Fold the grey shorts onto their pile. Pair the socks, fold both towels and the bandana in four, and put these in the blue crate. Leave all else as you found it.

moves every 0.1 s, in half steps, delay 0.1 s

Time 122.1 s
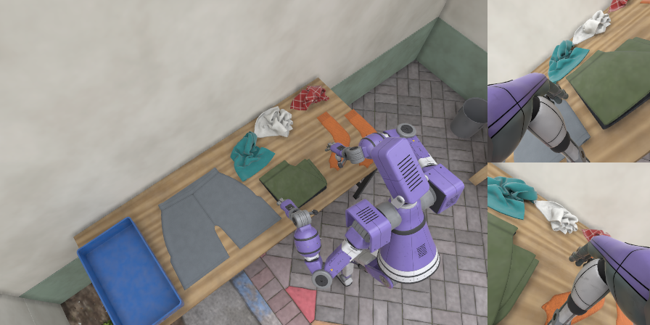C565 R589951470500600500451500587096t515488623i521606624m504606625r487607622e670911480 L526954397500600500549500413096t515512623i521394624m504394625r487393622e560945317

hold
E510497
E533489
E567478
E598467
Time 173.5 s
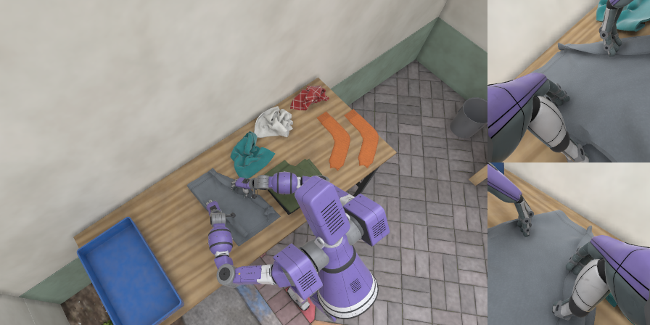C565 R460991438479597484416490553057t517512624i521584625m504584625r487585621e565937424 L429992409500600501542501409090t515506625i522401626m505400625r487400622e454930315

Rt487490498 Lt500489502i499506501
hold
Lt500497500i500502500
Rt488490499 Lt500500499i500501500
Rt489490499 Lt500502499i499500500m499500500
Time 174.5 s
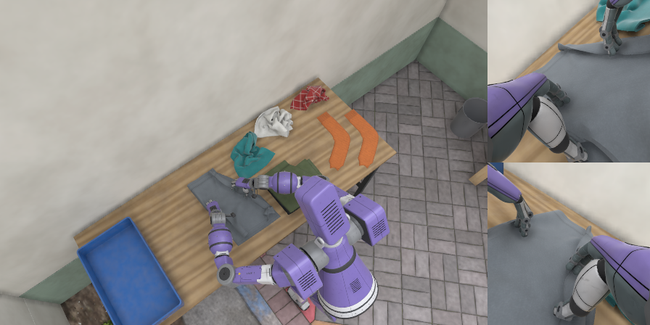C565 R460990438479597484416490553058t514511625i521584625m504584625r487585621e565937424 L429991410500600501541501409081t515500625i521404626m505403625r487407622e454930315

R501506501t497496499i500499500m500499500r500499500
R500504500t499501500i500497500r500495500 Lm499502500r500502500
R500500500t500507500i500494500m500497500r500493500 Lt500499500i500501500r500502500
Rt500507500m500496500 Lr500502500
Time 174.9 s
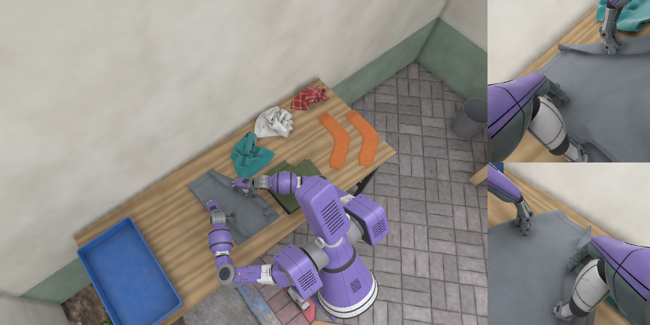C565 R460990438480597485416491553057t515512624i521583625m504584625r487584621e565937424 L429992410500600501542501409084t515502624i521404625m505403625r487408622e454930315

R503500503t499504500r500495500 L498508496
R505500507i500497500m500496500r500495500 Li500501501m498502501r500501500
R508502509m500496500r500495500 Lr500501500
R511502515r500496500 L498510496
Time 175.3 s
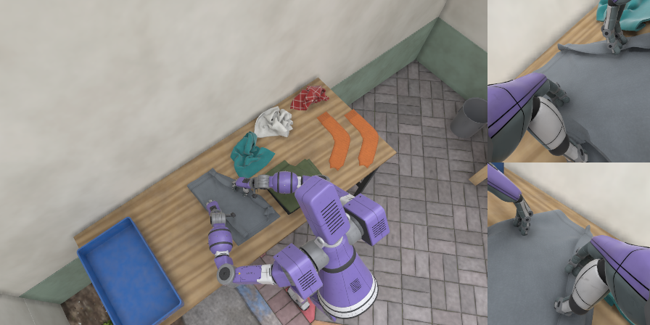C565 R461990438480597485416491553046t516518624i521578625m504580625r487576621e566937424 L429992410500600501542501409083t516502625i521404625m506403625r487409622e454930315

R515502516i500499500m500497500r500497500
R517500517i500499500r500497500
R517502517 Li500501500
R512502516t499500500i500498500m500499500r500498500
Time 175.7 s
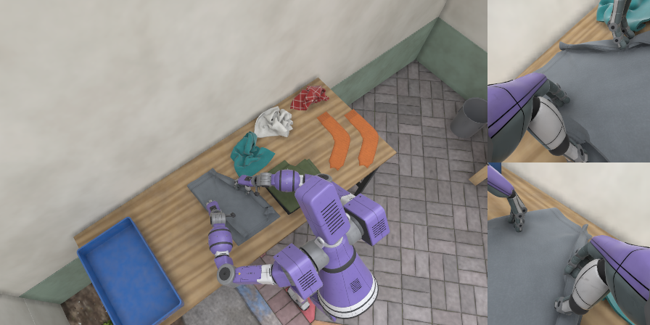C565 R464990442480597485416491553043t516518625i521576625m504577625r487572621e568937426 L429992410500600501542501409083t516502625i521404626m505403625r487410622e454930315

R511500512m500499500
R508500509 L498508496
Rt499501500m500499500r500499500
L498510496
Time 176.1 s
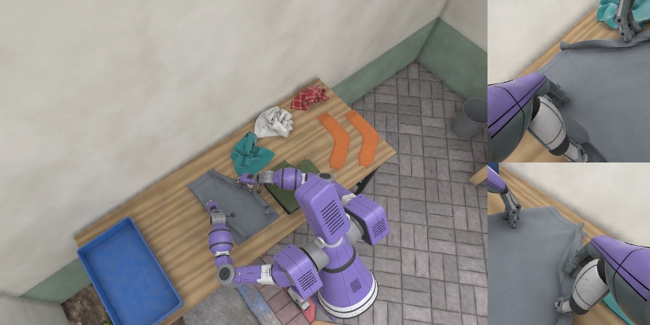C565 R467990444480597485416491553042t516518625i521575625m504576625r487570621e571937427 L429992410500600501542501409083t516502625i521404626m505403625r487410622e454930315

Rm500499500
Ri500499500r500499500
Rm500499500
R497502500
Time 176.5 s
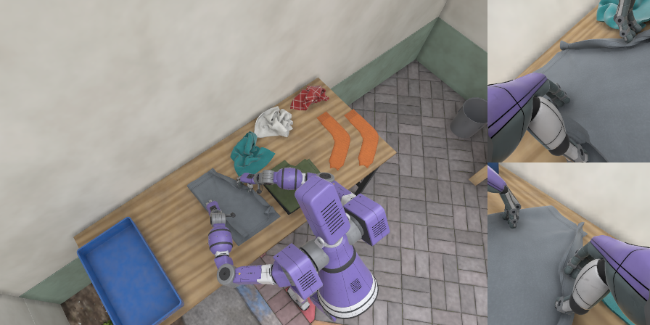C565 R467990444480597485416491553041t515519625i521574625m504575625r487569621e571937427 L429992410500600501542501409083t516502625i521404626m505403625r487410622e454930315

Rm500499500
R497502500t500501500i500499500
Rm500499500
Rr500499500
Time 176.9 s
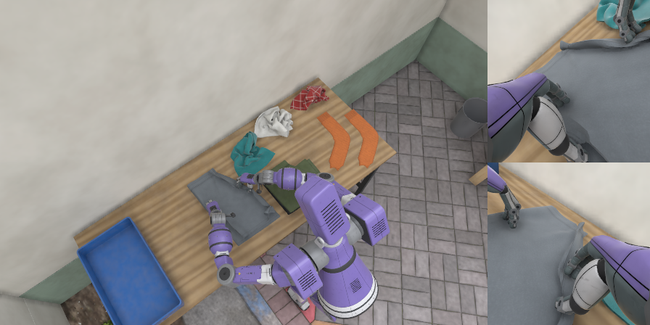C565 R467990444480597485416491553040t515519625i521574625m504575625r487569621e570937427 L429992410500600501542502409083t516502625i521404626m505403625r487410622e454930315

Rm500499500
hold
Ri500499500m500499500
R501502501
R506502502i500501500r500502500
